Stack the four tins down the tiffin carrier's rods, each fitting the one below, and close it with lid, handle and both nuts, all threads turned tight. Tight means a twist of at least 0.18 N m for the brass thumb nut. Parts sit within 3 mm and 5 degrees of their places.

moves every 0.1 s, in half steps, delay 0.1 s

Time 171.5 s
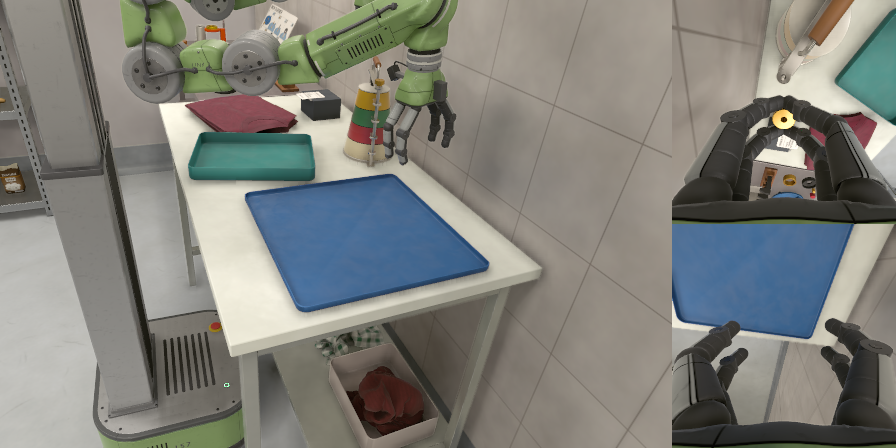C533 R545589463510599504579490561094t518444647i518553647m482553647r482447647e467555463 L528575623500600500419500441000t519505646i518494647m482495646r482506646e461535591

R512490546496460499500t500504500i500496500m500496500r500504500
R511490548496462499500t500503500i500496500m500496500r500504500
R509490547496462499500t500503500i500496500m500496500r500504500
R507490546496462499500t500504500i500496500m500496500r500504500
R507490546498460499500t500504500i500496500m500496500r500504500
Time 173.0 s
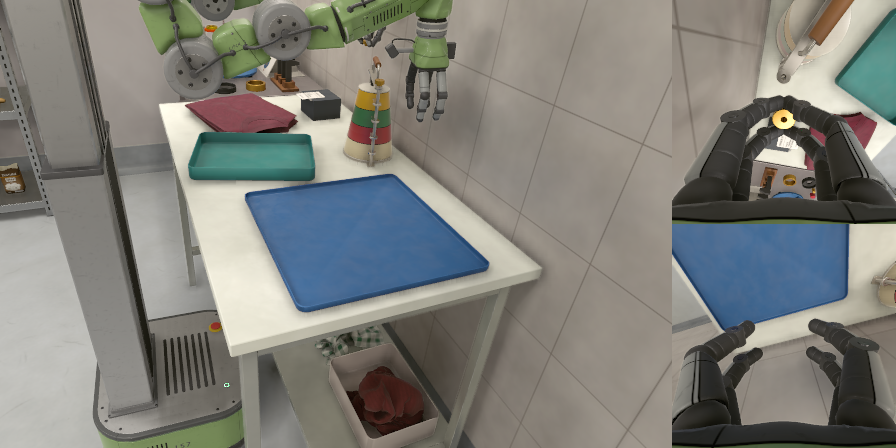C533 R552582502507600502480499598056t518462647i518534647m482534647r482466647e477542481 L528575623500600500419500441000t519505646i518494647m482495646r482506646e461535591

R497490551497460501500t500505500i500495500m500495500r500505500e516492526
R494490552498460499500t500505500i500494500m500494500r500506500e513492527
R494490552498462499500t500506500i500494500m500494500r500506500e513492527
R492490551498462499500t500506500i500494500m500494500r500506500e512490529
R491488550498460499500t500506500i500494500m500494500r500506500e510492528
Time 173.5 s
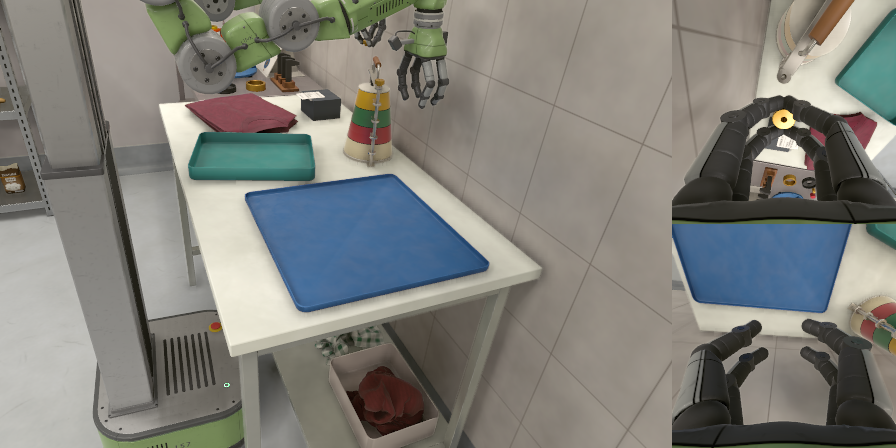C533 R552580516505600502447501585040t518470647i518526647m482526647r482474647e480540488 L528575624500600500419500441000t519505646i518494647m482495646r482506646e461535591

R490490552498460499500t500506500i500494500m500494500r500506500e512490529
R490490552500460500500t500506500i500494500m500494500r500506500e511490530
R488490551499460502500t500506500i500494500m500494500r500506500e510490530
R486492550497462501500t500506500i500494500m500494500r500506500e510492530
R486490550498462499500t500506500i500494500m500494500r500506500e507490531
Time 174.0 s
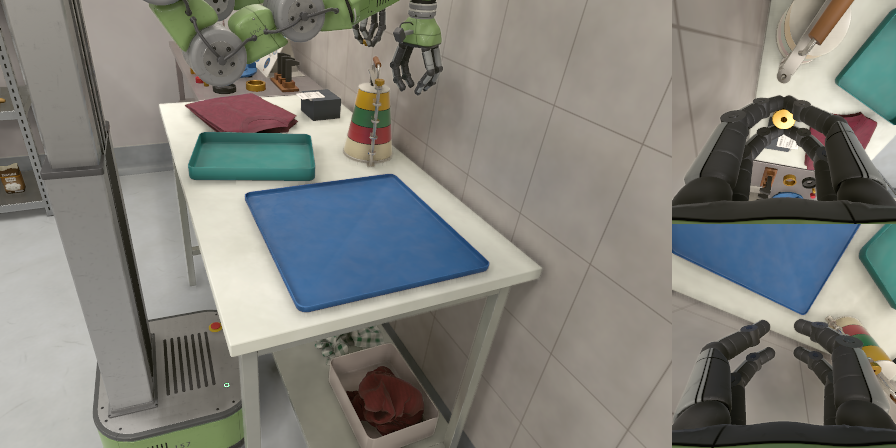C533 R550578529504600502422502563024t518478647i518518647m482518647r482482647e481538494 L528575624500600500419500441000t519505646i518494647m482495646r482506646e461535591

R484490550500460500500t500506500i500494500m500494500r500506500e505490530
R484490552500460500500t500506500i500494500m500494500r500506500e505490530
R482490551498460499500t500506500i500494500m500494500r500506500e504488532
R482490549498460499500t500506500i500494500m500494500r500506500e504488532
R481492548499462502500t500506500i500494500m500494500r500506500e504492532
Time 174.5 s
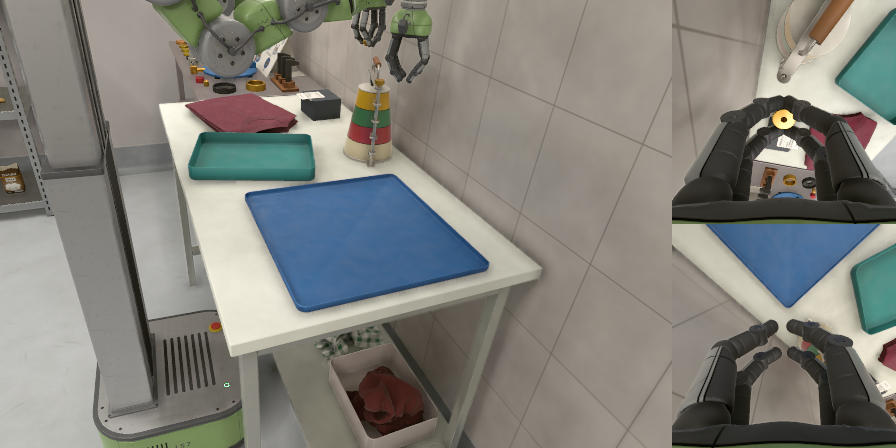C533 R546576543503600501405503532006t518488647i518510647m482510647r482490647e481535501 L528575624500600500419500441000t519505646i518494647m482495646r482506646e461535591

R479494547499462502500t500506499e503492529
R479494546500460500500t500504498i500494497m500493497r500507497e503488529
R480494544500460500500t500515493i500478488m500478488r500522488e500488528
R478496543500460500500t500509496i500486493m500485493r500515493e501496529
R476496542499462502500t500504499i500494498m500493497r500507497e500496528
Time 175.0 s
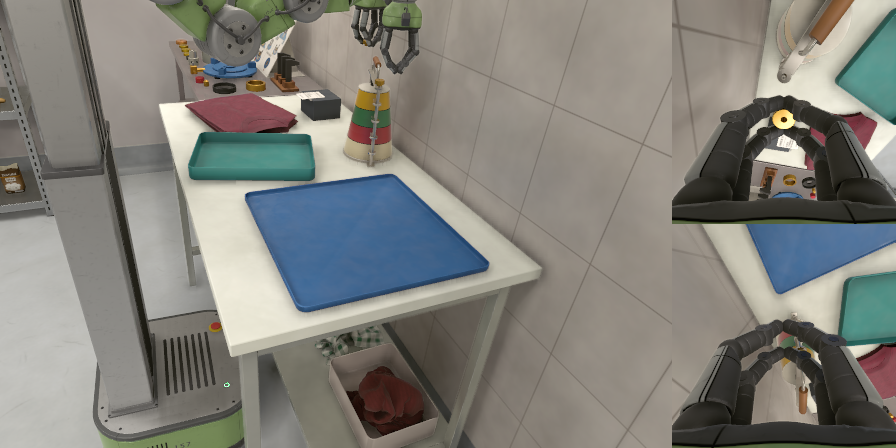C533 R541575557502600500400502493000t518494646i518505646m482505647r482495647e481531510 L528575624500600500419500441000t519505646i518494647m482495646r482506646e461535591

R475498540499462502500t500503499i500495498m500494498r500506498
R477498540500460500500t500503498m500494497r500506497
R475500540500460500500t500503498m500494497r500506497
R476498538500462500500
R475496535502464501500
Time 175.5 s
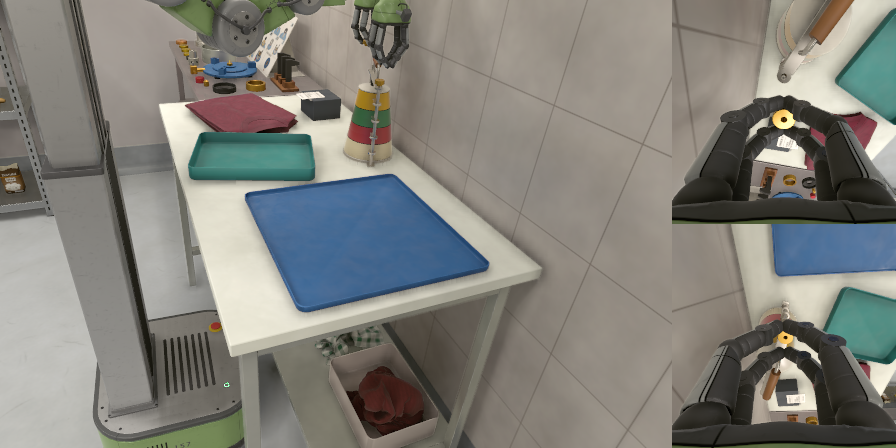C533 R537575567501600500408501461000t518493646i518505647m482506647r482494647e480529516 L528575624500600500419500441000t519505646i518494647m482495646r482506646e461535591

R481496527502470501500m500495497r500505497
R484498517500478500500t500503498i500495497
R491498507500490500500
Ri500496498
Rt500503499
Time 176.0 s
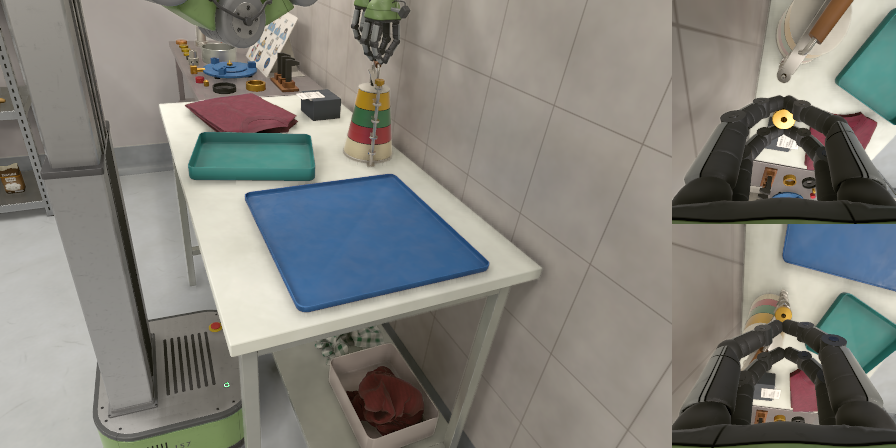C533 R532575575500600500419500441000t518492646i518505646m482506646r482494646e479526520 L528575624500600500419500441000t519505646i518494647m482495646r482506646e461535591

hold
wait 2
Rt500502499m500496498r500504498
hold
R495498491 L495498496
hold
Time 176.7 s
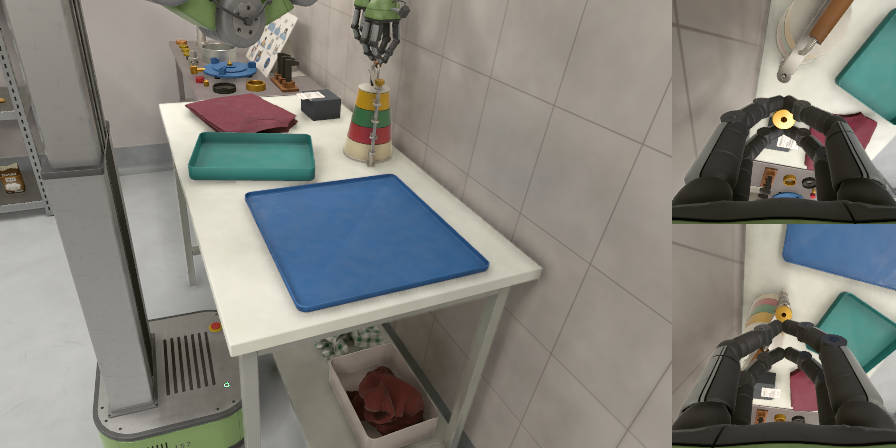C533 R532574575500600500419500441000t518492646i518505646m482506646r482494646e479526520 L528575624500600500419500441000t519505646i518494647m482495646r482506646e461535591

hold
L496496494
Ri500496498
hold
L503506488
L514518476e512504492
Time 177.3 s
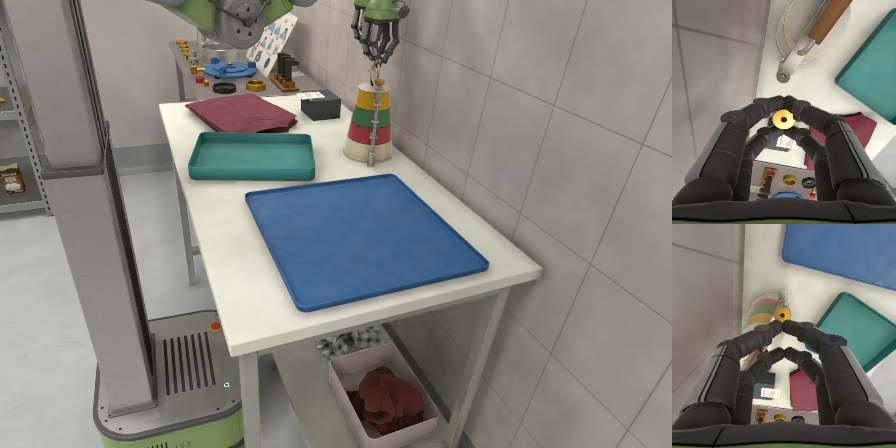C533 R532574574500600500419500441000t518492646i518505646m482506646r482494646e478527520 L527575623500600500419500441000t519505646i518494647m482495646r482506646e461535591

Re507512505 L520528467e509498493
L521532465
L515536474500498500500
L509534484
L500530494
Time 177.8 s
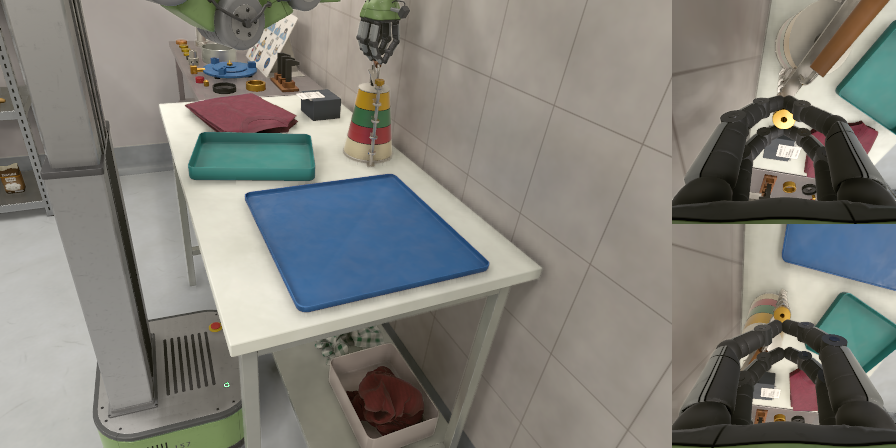C533 R532574574500600500419500441000t518492646i518505646m482506646r482494646e479528520 L533583617499600500420499440000t519505646i518494647m482495646r482506646e463538588

L495522496
Rm500497498r500503498 L495516496
L497514497
L497510497
Li500520490m500517491r500482491
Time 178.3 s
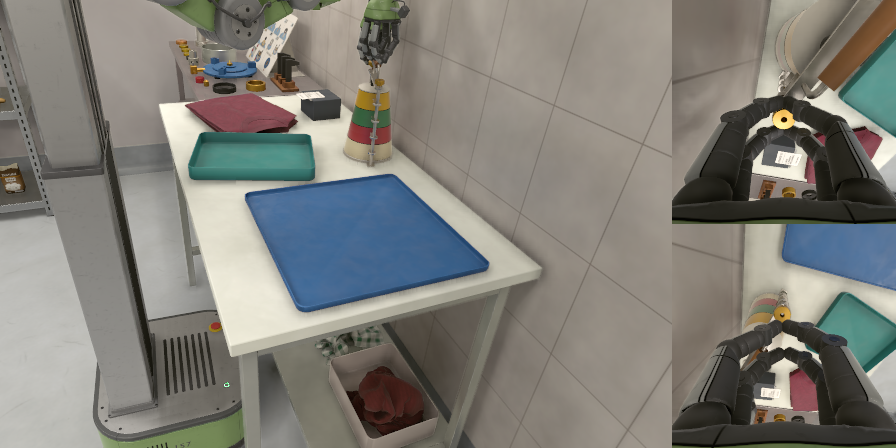C533 R532574574500600500419500441000t518492646i518505646m482507646r482494646e479528520 L533589617500600500420500440000t519503646i518496646m482495646r482505646e463542588

L496498494t500490495i500517491m500516492r500483492
Lt500492496i500514493m500513494r500487494
Lr500486493
Lt499491495i500516492m500516492r500484492
Lt499489495i500518491m500518491r500482491
Lt499489494i500519490m500519490r500481490
hold
Lt500492495i500516491m500515492r500485492
Lt500501499i500504497m500504497r500496497
Ri500497499 Lt500510501i500492500m500493500r500507500
Lt500512502i500489501m500491501r500510501
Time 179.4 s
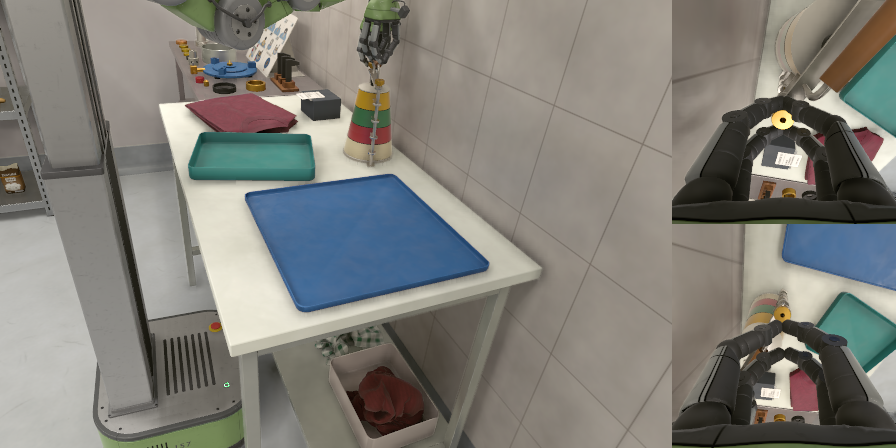C533 R532575574500600500419500441000t518492646i518505646m482507646r482493646e479528520 L533589617500600500420500440000t519504645i518496646m482494646r482506646e463542587

Lt500512502i500488501m500491501
Ri500497498 Lt500505500i500490501m500492501
Lt500501500i500496500m500494501
Li500499500m500498501
Li500502500m500501500
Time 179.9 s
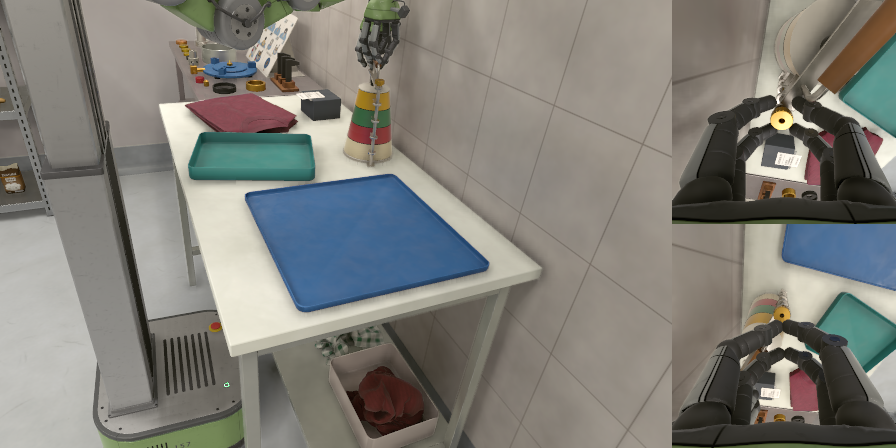C533 R532574574500600500419500441000t518492646i518505646m482507646r482494646e479528520 L533589617500600500420500440016t519516647i518483647m482484646r482515647e463542587

hold
hold
R502512490
R508526486
R511538483
